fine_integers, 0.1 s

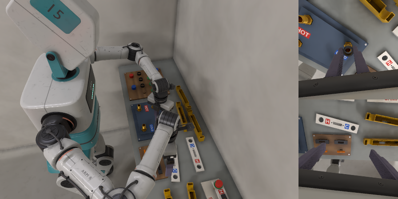R 426 -217 167, 0 0 -100, 0 -100 0, 128. L 442 61 68, 0 0 -100, 75 -66 0, 27. Base. Camera 325 -643 991, 6 68 -73, 99 -10 -2
42640,-21711,16688,-31402,19,6,12800,44171,6127,6751,28597,12918,-30,2729,0,0,0

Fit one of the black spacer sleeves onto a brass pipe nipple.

42642,-21713,16689,-31403,20,6,12800,44167,6125,6288,28602,12912,-34,128,2,1,0
